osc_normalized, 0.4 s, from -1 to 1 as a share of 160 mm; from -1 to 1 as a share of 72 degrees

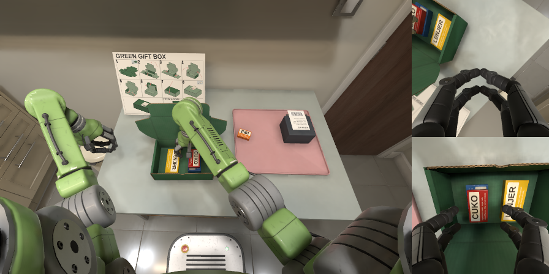R 469 57 88, 1 1 -100, -1 100 1, 78, tips 19 -47 146, 18 47 146, -18 47 147, -18 -47 146. L 456 364 159, 8 -22 -97, -49 84 -23, 0, tips 19 6 146, 18 -7 146, -18 -7 146, -18 6 146. Base. Head 0 57. Camera 103 2 773, 54 0 -84, 0 -100 0

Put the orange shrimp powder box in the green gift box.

[-0.025, -0.273, 0.203, -0.004, 0.000, 0.111, -0.24, 0.000, 0.000, 0.000, 0.000, 0.000, 0.000, 0.000, 0.000, 0.000, 0.000, 0.000, 0.000, 0.000, 0.000, 0.000, 0.000, 0.000, 0.000, 1.00, 0.000, 0.000, 0.000, 0.000, 0.000, 0.000, 0.000, 0.000, 0.000, 0.000, 0.000, 0.000, 0.000, 0.000, 0.000, 0.000, 0.000]
